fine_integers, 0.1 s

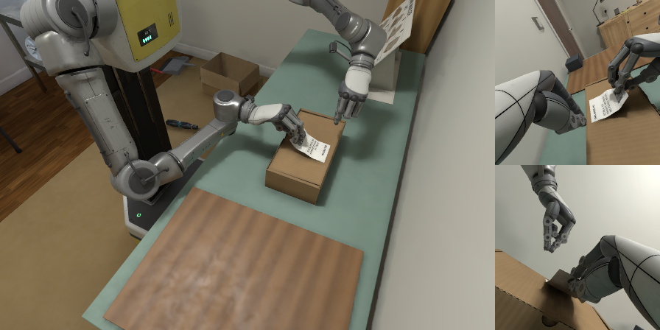R 583 -7 923, 79 1 -61, 61 1 79, 0, tips 18 46 133, 25 55 136, 4 57 134, -11 48 128. L 668 73 954, -7 -27 -96, -26 93 -24, 0, tips 18 -46 135, 18 -57 136, 7 -47 76, -11 -44 68. Base. Camera 726 -633 1525, -29 58 -76, 90 44 0
58299,-652,92269,16685,16867,8294,0,1786,4574,13295,2544,5513,13577,392,5675,13357,-1080,4759,12817,66830,7315,95435,3857,-29840,3943,0,1776,-4607,13456,1799,-5664,13566,711,-4725,7630,-1078,-4358,6844,0,0,0

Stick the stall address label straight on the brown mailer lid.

57480,-649,90574,16693,16890,8292,0,1585,7776,11602,1966,3275,12456,558,4304,12504,-1079,4759,12814,66818,7317,95441,3861,-29842,3946,48,1872,-4984,13257,1899,-5364,13466,711,-4725,7330,-1079,-4359,6607,-4,3,0
